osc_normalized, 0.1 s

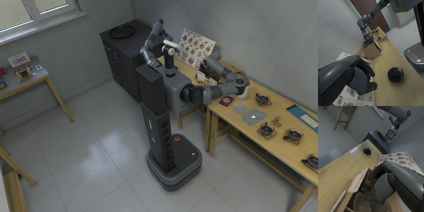R 497 120 896, 12 3 -99, 1 100 3, 35, tips 17 21 124, 26 73 125, 6 73 125, -13 40 66. L 468 584 949, 5 -12 -99, -25 96 -13, 16, tips 17 -31 124, 25 -63 125, 6 -63 124, -13 -40 66. Base. Camera -653 -1007 2055, 36 63 -69, 80 -58 -11

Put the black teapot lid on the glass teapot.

[-0.005, -0.003, 0.056, 0.000, 0.000, 0.000, 0.26, 0.000, 0.000, 0.000, 0.000, 0.000, 0.000, 0.000, 0.000, 0.000, 0.000, 0.000, 0.000, 0.000, 0.000, 0.000, 0.000, 0.000, 0.000, 0.67, 0.000, 0.000, 0.000, 0.000, 0.000, 0.000, 0.000, 0.000, 0.000, 0.000, 0.000, 0.000, 0.000, 0.000, 0.000]
